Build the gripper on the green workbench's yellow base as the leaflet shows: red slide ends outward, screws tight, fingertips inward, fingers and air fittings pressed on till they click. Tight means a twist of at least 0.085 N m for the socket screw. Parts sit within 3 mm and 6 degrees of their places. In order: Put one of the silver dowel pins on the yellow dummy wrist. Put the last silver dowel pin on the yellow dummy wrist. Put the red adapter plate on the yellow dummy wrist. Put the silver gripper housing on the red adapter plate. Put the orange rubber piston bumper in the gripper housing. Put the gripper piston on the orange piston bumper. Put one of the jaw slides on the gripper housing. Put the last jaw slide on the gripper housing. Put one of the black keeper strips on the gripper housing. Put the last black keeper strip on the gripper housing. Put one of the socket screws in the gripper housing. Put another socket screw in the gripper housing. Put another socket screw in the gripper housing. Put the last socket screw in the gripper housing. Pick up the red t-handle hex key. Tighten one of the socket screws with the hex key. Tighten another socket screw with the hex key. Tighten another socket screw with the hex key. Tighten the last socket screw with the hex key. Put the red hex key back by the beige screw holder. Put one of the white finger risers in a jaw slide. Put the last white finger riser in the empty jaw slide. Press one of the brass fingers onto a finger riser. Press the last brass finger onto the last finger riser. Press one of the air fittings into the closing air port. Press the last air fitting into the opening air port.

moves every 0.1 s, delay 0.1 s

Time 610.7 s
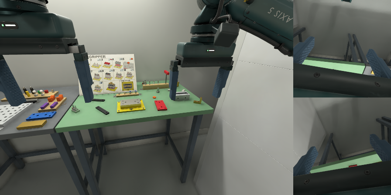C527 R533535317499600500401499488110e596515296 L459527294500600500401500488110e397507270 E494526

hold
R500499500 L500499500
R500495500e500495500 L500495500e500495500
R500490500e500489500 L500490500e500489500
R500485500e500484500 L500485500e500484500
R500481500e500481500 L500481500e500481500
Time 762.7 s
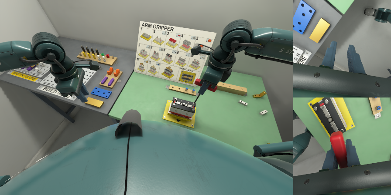C556 R557593321500600501562500579017e622536285 L438598314500600500513500401024e379536269 E494555

R500503500500558500500
R500503500500558500500e500499500 Le500500501
R500503500500558500500
R500503500501558500500
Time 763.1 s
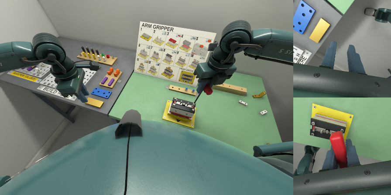C556 R557593321500600501600500507017e622536285 L438599314500600500513500401024e379536269 E494555

R500503500501558500500
R500503500500559501500
R500503500500559501500e501500500
R500503500500558500500
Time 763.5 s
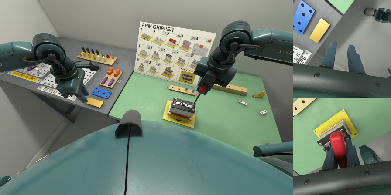C556 R557593321501600501579500439017e622536285 L438599314500600500513500401024e379536269 E494555

R499503500500554500500
R500503500500535500500
hold
hold
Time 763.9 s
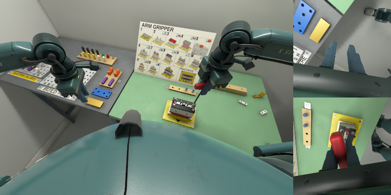C556 R557593321501600500510500401017e622536285 L438599314500600500513500401024e379536269 E494555

hold
R500498500
R500493500500495500500
R500492501500475500500
R500494501500454500500e500495499 Le499500500
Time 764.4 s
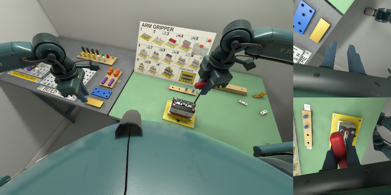C556 R557592321500600500511500401017e622536285 L438599314500600500513500401024e379536269 E494555

R500498500500444500500e501496499
R500499500500440500500
R500500500500439500500
R500500501500439500500
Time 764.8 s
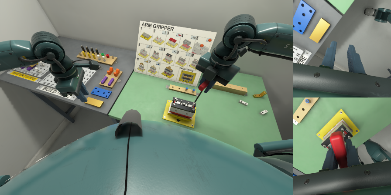C556 R557590321500600501575500434017e622534285 L438598314500600500513500401024e379535269 E494555

R499499501500439500500
R499499500500439500500e499497500
R499500500500440500500
R500500500500439500500
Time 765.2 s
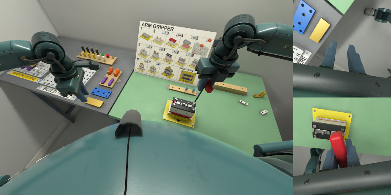C556 R557590321500600501599500516017e622534285 L438598314500600500513500401024e379535269 E494555

R500500500500439500500
R500499500500439500500
R500500499499439500500e501498499
R500500499499439500500
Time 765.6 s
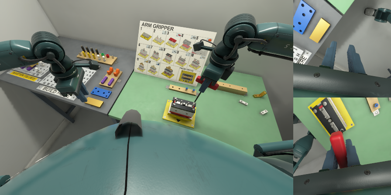C556 R556589321500600501550499586017e622535285 L438598314500600500513500401024e379535269 E494555

R500500500500439500500
R499500500500439500500
R500500499500439500500
R500499499500440500500e500497499
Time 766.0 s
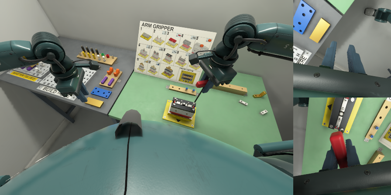C556 R556590321499600500465499594017e622535285 L438598314500600500513500401024e379535269 E494555

R501499499500440500500
R500499500500439500500
R500500500500439500500
R501500500500439500500
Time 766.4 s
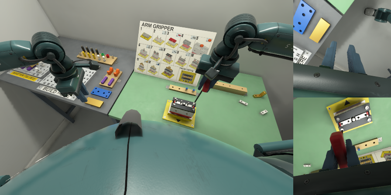C556 R557589321499600500406499533017e622535285 L438598314500600500513500401024e379535269 E494555

R501500500500439499500e500499500
R500499500500443499500
R500499500500463500500
R500500500
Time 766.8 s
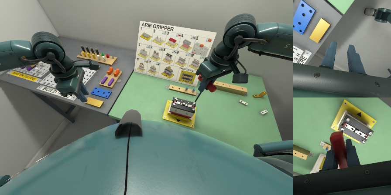C556 R557589321500600501414501450017e622535285 L438598314500600500513500401024e379535269 E494555

R500500500500498500500
hold
R500501500
R500504500
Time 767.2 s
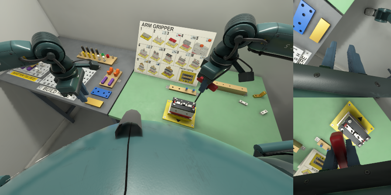C556 R557589321500600500420500439017e622535285 L438598314500600500513500401024e379535269 E494555

R500508500499499500500
R500509500
R500508500500504500500
R500505500500525500500
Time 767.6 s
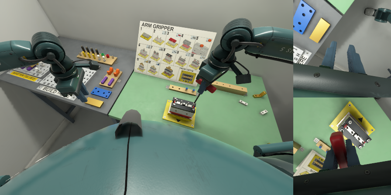C556 R557592321500600500421500439017e622536285 L438598314500600500513500401024e379535269 E494555

R500503500500547500500e500500501
R500503500500558500500
R500503500500561500500
R500503500500562500500
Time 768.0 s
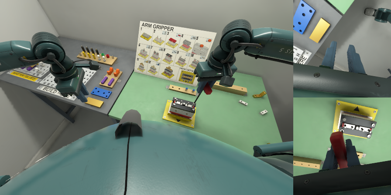C556 R557593321500600500400500500017e622536285 L438598314500600500513500401024e379536269 E494555

R500503500500562500500e501499499
R500503500500561500500
R500503500500561500500
R500503500500561500500
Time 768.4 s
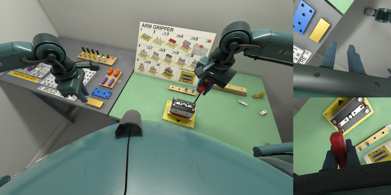C556 R557593321500600500436500577017e622537285 L438599314500600500513500401024e379536269 E494555

R500503500500562500500
R500503500500562500500
R500503500500562500500
R500503500500561500500e501497500
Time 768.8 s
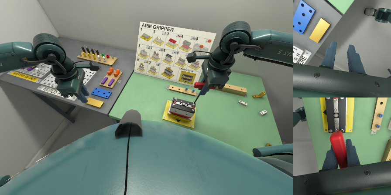C556 R557593321500600500519500598017e622538285 L438599314500600500513500401024e379536269 E494555

R500503500501562500500
R500503500501562500500
R500503500500561500500
R501503500500561501500e501499500
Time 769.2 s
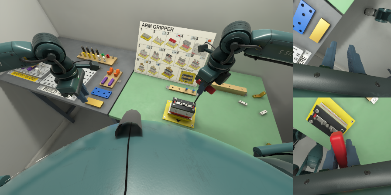C556 R557593321500600501588499547017e622537285 L438598314500600500513500401024e379536269 E494555

R500503500500562500500
R500503500500562500500
R500503500500562500500
R500503500500562500500e501499500
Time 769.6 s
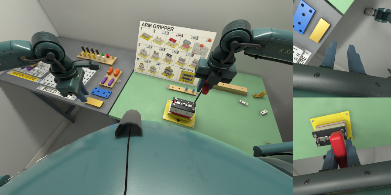C556 R557593321501600501593500463017e622536285 L438598314500600500513500401024e379535269 E494555

R500504499500562500500
R500504499500562500500
R500504500500558500500
R500503500500537500500
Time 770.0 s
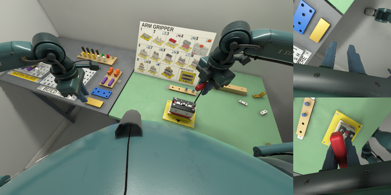C556 R557593321501600501530500405017e622537285 L438598314500600500513500401024e379536269 E494555

hold
R500503500500503501500
hold
hold
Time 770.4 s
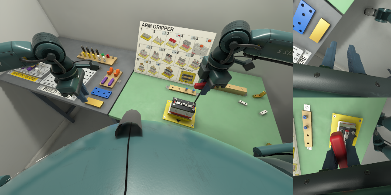C556 R557593321501600500508500400017e622537285 L438598314500600500513500401024e379536269 E494555

R500498500500499500500
R500493500500494500500
R500492500500475500500
R500495500500455500500
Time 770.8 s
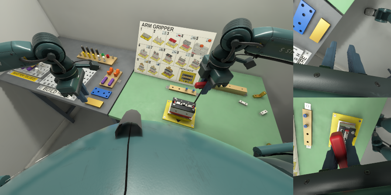C556 R557591321501600500516500401017e622537285 L438598314500600500513500401024e379536269 E494555

R500498500500444500500
R500499500500440500500
R500500500500439500500
R499500500500439500500
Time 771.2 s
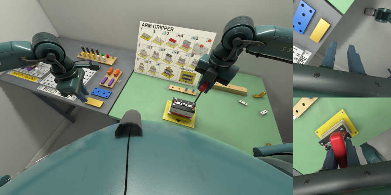C556 R557591321501600501582500443017e622537285 L438598314500600500513500401024e379536269 E494555

R499499500500439500500
R500499500500439500500
R500500500500440500500e501493500
R500500500500439500500
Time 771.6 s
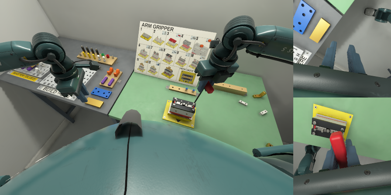C556 R557590321500600501596499527017e622538285 L438598314500600500513500401024e379536269 E494555

R499499500500439501500
R500500500499439500500
R500500500499440500500e500498501 Le499500500
R500500500500440500500
